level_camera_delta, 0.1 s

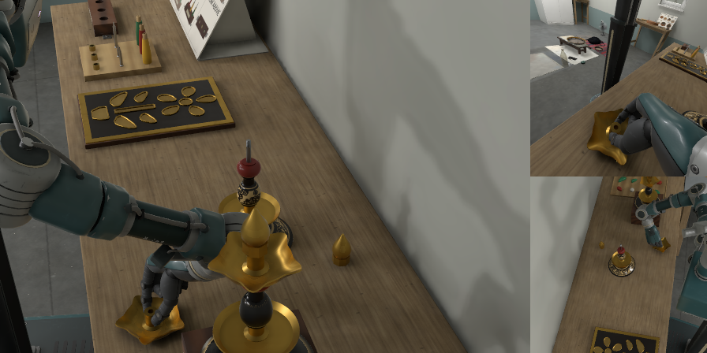R -177 861 851, -33 92 -20, -57 -2 82, 5, tips 15 32 124, 15 61 126, 7 44 65, -10 41 57, -21 40 52. Base. Camera 888, 0 58 82, 100 0 0

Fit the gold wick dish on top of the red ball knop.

R500491500500500500495t502518494i503482493m500500499r500500500l500501500 B500500500
